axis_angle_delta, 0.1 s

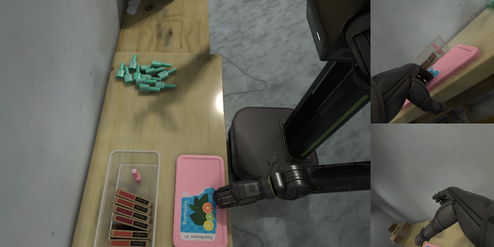R 480 -53 356, -11 99 4, 99 11 1, 81, tips 13 -10 103, 18 89 104, 3 90 105, -11 90 102, -24 88 86. L 363 437 2, 43 7 -90, -89 -14 -44, 63, tips 13 -2 105, 17 -78 106, 3 -79 105, -11 -77 102, -23 -77 91. Camera 492 632 777, 0 -50 -87, -100 -3 1

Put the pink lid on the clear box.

right position: 0.0 0.0 0.0; rotation: 0.34 -0.92 -0.17 0.1
left position: -2.9 0.0 -0.3; rotation: -0.29 0.94 0.19 0.3; gripper: 6.1; index: 0.0 0.1 0.0; middle: 0.0 0.2 0.0; ring: 0.0 0.0 0.0; little: 0.0 -0.1 0.0
